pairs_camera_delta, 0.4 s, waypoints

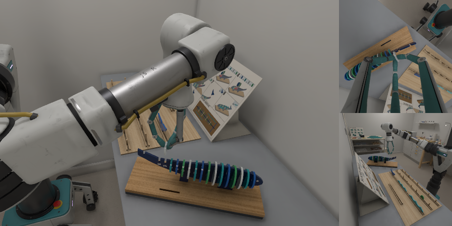R -5 85 582, -12 79 60, -37 -60 71, 1, tips 0 -6 199, 9 5 200, -4 2 199. Base. Camera 1429, 5 -81 -59

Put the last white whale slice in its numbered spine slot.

position x=+1 y=+6 z=+2 rotation rx=-0.1 ry=+0.3 rz=-0.4 grip=+5 thumb thumb_x=+0 thumb_y=+11 thumb_z=-4 index index_x=-16 index_y=-11 index_z=-7 middle middle_x=+15 middle_y=-8 middle_z=-7 | base forward=+0 left=+0 turn_left=+0.0
